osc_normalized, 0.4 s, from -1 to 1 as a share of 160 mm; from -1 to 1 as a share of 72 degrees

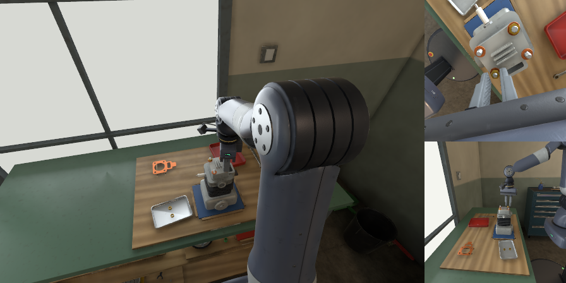R 468 -27 241, -1 0 -100, 96 -28 -1, 18. Base. Camera 23 133 757, 73 -18 -65, -24 -97 0

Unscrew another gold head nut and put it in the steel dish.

[0.001, 0.003, -0.028, -0.007, -0.002, -0.536, 0.67, 0.000, 0.000, 0.000]
